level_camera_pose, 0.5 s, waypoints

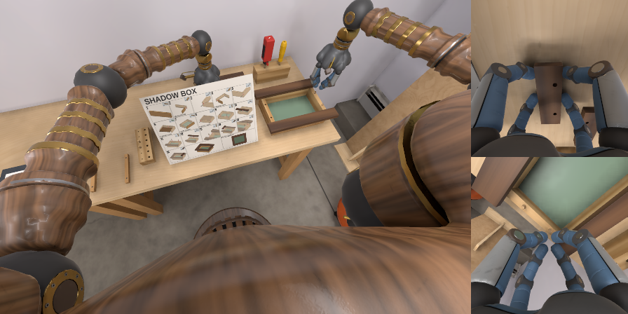R 398 613 665, 0 100 0, -28 0 96, 17, tips 0 -18 179, 18 0 179, 0 18 179, -18 0 179. L -135 724 695, 0 100 0, -88 0 48, 64, tips 0 42 178, 42 -4 178, 2 -41 177, -42 3 177. Base. Camera 742, 0 91 42, 100 0 0
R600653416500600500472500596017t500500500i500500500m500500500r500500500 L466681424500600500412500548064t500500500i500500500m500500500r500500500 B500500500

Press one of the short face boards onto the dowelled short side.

R599650416500600500472500596053t500480500i519500500m500520500r480500500 L466669423500600500412500548049t500489496i483510493m495513496r514493495
